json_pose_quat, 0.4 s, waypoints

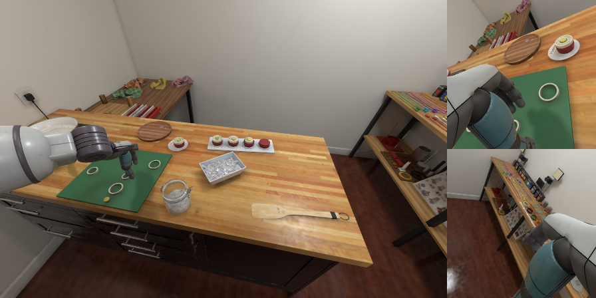R 422 -584 1307, 0 0 -100, 69 -72 0, 119, tips 21 -14 152, 30 130 154, 6 130 155. L 545 481 1000, 0 0 -100, -87 -49 0, 58, tips 21 -19 153, 30 -97 155, 5 -97 155. Base. Head 12 41. Camera 149 17 1525, 74 15 -66, 20 -98 0
{"right": {"position": [0.422, -0.584, 1.307], "rotation": [0.001, -0.928, -0.372, -0.001], "gripper": 0.119, "thumb": [0.021, -0.014, 0.152], "index": [0.030, 0.130, 0.154], "middle": [0.006, 0.130, 0.155]}, "left": {"position": [0.545, 0.481, 1.000], "rotation": [0.002, 0.862, -0.506, -0.001], "gripper": 0.058, "thumb": [0.021, -0.019, 0.153], "index": [0.030, -0.097, 0.155], "middle": [0.005, -0.097, 0.155]}, "base": [0.000, 0.000, 0.000], "head": [0.202, 0.720]}

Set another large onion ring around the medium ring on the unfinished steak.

{"right": {"position": [0.422, -0.585, 1.307], "rotation": [0.000, -0.928, -0.372, 0.000]}, "left": {"position": [0.489, 0.550, 0.983], "rotation": [0.002, 0.885, -0.466, -0.004], "thumb": [0.021, -0.018, 0.153], "index": [0.029, -0.098, 0.155], "middle": [0.006, -0.097, 0.155]}}
